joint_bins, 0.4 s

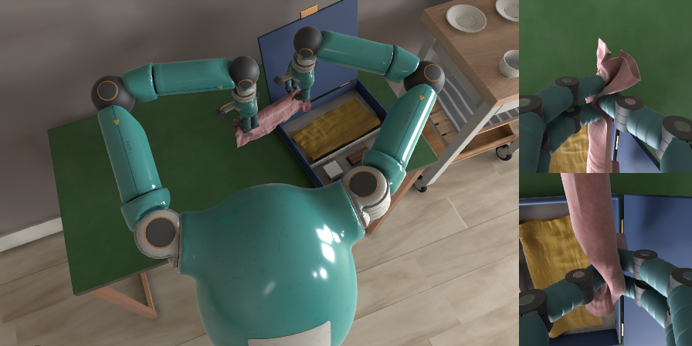R joints 107 72 -61 114 100 -96 50, 468 -178 200, 10 3 -99, 94 32 10, 0, tips 0 -5 143, 12 9 144, -12 11 144. L joints 129 43 -78 108 -74 90 113, 402 -7 204, 8 4 -100, 94 32 9, 0, tips 0 3 142, 12 -9 145, -12 -8 144. Torso joints 414. Base. Camera -230 57 1151, 44 -7 -90, -20 -98 -2

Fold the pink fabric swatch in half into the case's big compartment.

104 171 137 106 125 137 61 0 128 128 128 128 128 128 128 128 128 139 60 123 42 119 133 109 0 128 128 128 128 128 128 128 128 128 128 128 128 128
